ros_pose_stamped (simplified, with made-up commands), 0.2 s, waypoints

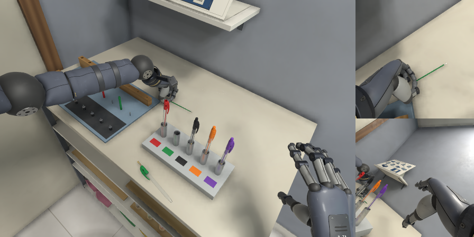R 541 -253 181, 67 61 -42, 31 28 91, 96, tips 15 -12 123, 21 106 124, 4 106 125, -13 107 122, -28 104 102. L 707 185 -5, 2 -12 -99, -100 -6 -1, 0, tips 17 -38 106, 19 -52 108, 6 -43 74, -10 -40 66, -21 -39 60. Base. Camera 214 -182 553, 58 38 -72, 61 -79 8
right_pose: {position: {x: 0.5409, y: -0.2531, z: 0.1808}, orientation: {x: 0.343, y: 0.771, z: 0.491, w: 0.219}}
right_gripper: {position: 0.0960}
right_thumb: {thumb_x: 0.0150, thumb_y: -0.0121, thumb_z: 0.1231}
right_index: {index_x: 0.0211, index_y: 0.1057, index_z: 0.1242}
right_middle: {middle_x: 0.0040, middle_y: 0.1064, middle_z: 0.1253}
right_ring: {ring_x: -0.0125, ring_y: 0.1067, ring_z: 0.1216}
right_little: {little_x: -0.0282, little_y: 0.1044, little_z: 0.1022}
left_pose: {position: {x: 0.7070, y: 0.1848, z: -0.0049}, orientation: {x: 0.725, y: -0.686, z: 0.048, w: 0.040}}
left_gripper: {position: 0.0000}
left_thumb: {thumb_x: 0.0175, thumb_y: -0.0384, thumb_z: 0.1059}
left_index: {index_x: 0.0193, index_y: -0.0519, index_z: 0.1076}
left_middle: {middle_x: 0.0064, middle_y: -0.0433, middle_z: 0.0739}
left_ring: {ring_x: -0.0100, ring_y: -0.0403, ring_z: 0.0661}
left_little: {little_x: -0.0215, little_y: -0.0391, little_z: 0.0600}
base: {forward: 0.0000, left: 0.0000, turn_left: 0.000}

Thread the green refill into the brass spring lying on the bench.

right_pose: {position: {x: 0.5415, y: -0.2530, z: 0.1805}, orientation: {x: 0.343, y: 0.771, z: 0.491, w: 0.218}}
right_thumb: {thumb_x: 0.0149, thumb_y: -0.0120, thumb_z: 0.1231}
right_index: {index_x: 0.0211, index_y: 0.1056, index_z: 0.1243}
right_middle: {middle_x: 0.0039, middle_y: 0.1063, middle_z: 0.1253}
right_ring: {ring_x: -0.0126, ring_y: 0.1067, ring_z: 0.1216}
right_little: {little_x: -0.0282, little_y: 0.1043, little_z: 0.1022}
left_pose: {position: {x: 0.7061, y: 0.1850, z: -0.0083}, orientation: {x: 0.726, y: -0.685, z: 0.046, w: 0.041}}
left_gripper: {position: 0.0002}
left_thumb: {thumb_x: 0.0175, thumb_y: -0.0404, thumb_z: 0.1039}
left_index: {index_x: 0.0193, index_y: -0.0489, index_z: 0.1056}
left_middle: {middle_x: 0.0064, middle_y: -0.0433, middle_z: 0.0719}
left_ring: {ring_x: -0.0100, ring_y: -0.0403, ring_z: 0.0641}
left_little: {little_x: -0.0215, little_y: -0.0391, little_z: 0.0580}
base: {forward: 0.0001, left: 0.0000, turn_left: 0.000}
